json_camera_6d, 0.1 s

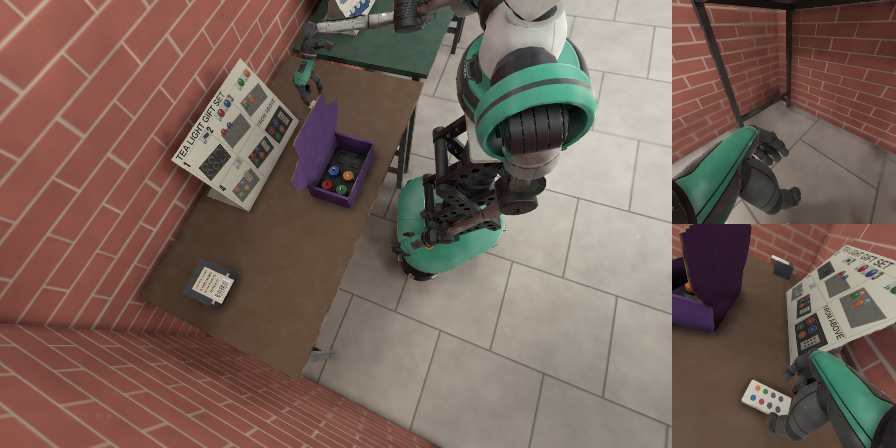R -85 -490 1198, 32 49 81, -67 72 -17, 32, tips 15 14 124, 15 80 125, 6 44 74, -10 40 66, -21 39 59. L 270 64 1308, -21 -11 97, 80 -59 10, 46, tips 15 -16 125, 21 -77 125, 4 -77 125, -12 -78 122, -27 -80 109. Base. Camera 1784, -14 -37 -92
{"right": {"position": [-0.085, -0.490, 1.198], "rotation": [0.671, 0.490, -0.556, -0.671, 0.720, -0.175], "gripper": 0.032, "thumb": [0.015, 0.014, 0.124], "index": [0.015, 0.080, 0.125], "middle": [0.006, 0.044, 0.074], "ring": [-0.010, 0.040, 0.066], "little": [-0.021, 0.039, 0.059]}, "left": {"position": [0.270, 0.064, 1.308], "rotation": [-0.560, -0.802, -0.208, 0.803, -0.587, 0.104], "gripper": 0.046, "thumb": [0.015, -0.016, 0.125], "index": [0.021, -0.077, 0.125], "middle": [0.004, -0.077, 0.125], "ring": [-0.012, -0.078, 0.122], "little": [-0.027, -0.080, 0.109]}, "base": [0.000, 0.000, 0.000]}

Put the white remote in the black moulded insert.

{"right": {"position": [-0.083, -0.475, 1.222], "rotation": [0.687, 0.477, -0.548, -0.657, 0.731, -0.187], "gripper": 0.035, "thumb": [0.015, 0.013, 0.124], "index": [0.015, 0.081, 0.125], "middle": [0.006, 0.044, 0.074], "ring": [-0.010, 0.040, 0.065], "little": [-0.021, 0.039, 0.059]}, "left": {"position": [0.269, 0.064, 1.309], "rotation": [-0.560, -0.802, -0.208, 0.803, -0.588, 0.103], "gripper": 0.046, "thumb": [0.015, -0.016, 0.125], "index": [0.021, -0.078, 0.125], "middle": [0.004, -0.077, 0.125], "ring": [-0.012, -0.078, 0.122], "little": [-0.027, -0.080, 0.109]}, "base": [0.000, 0.000, 0.000]}
